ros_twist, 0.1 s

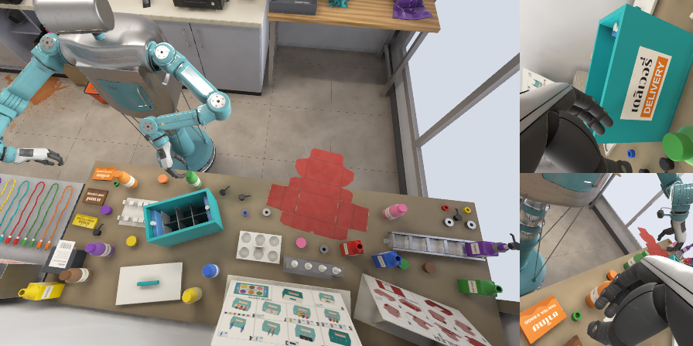R 501 -220 262, -1 1 -100, -38 93 1, 16, tips 15 31 124, 21 62 125, 4 62 125. L 452 334 242, -4 50 -86, -99 -15 -5, 48, tips 15 -15 124, 21 -78 125, 4 -78 125. Base. Camera 824 732 1205, -37 -6 -93, -12 99 -1

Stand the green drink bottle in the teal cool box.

right_twist: {linear: {x: 0.000, y: 0.000, z: 0.000}, angular: {x: 0.00, y: 0.00, z: 0.00}}
right_gripper: {position: 0.016}
right_thumb: {thumb_x: 0.000, thumb_y: 0.000, thumb_z: 0.000}
right_index: {index_x: 0.000, index_y: 0.000, index_z: 0.000}
right_middle: {middle_x: 0.000, middle_y: 0.000, middle_z: 0.000}
left_twist: {linear: {x: -0.025, y: -0.021, z: -0.117}, angular: {x: 0.09, y: 0.00, z: -0.15}}
left_gripper: {position: 0.048}
left_thumb: {thumb_x: 0.000, thumb_y: 0.000, thumb_z: 0.000}
left_index: {index_x: 0.000, index_y: 0.000, index_z: 0.000}
left_middle: {middle_x: 0.000, middle_y: 0.000, middle_z: 0.000}
cmd_vel: {linear: {x: 0.000, y: 0.000}, angular: {z: 0.00}}
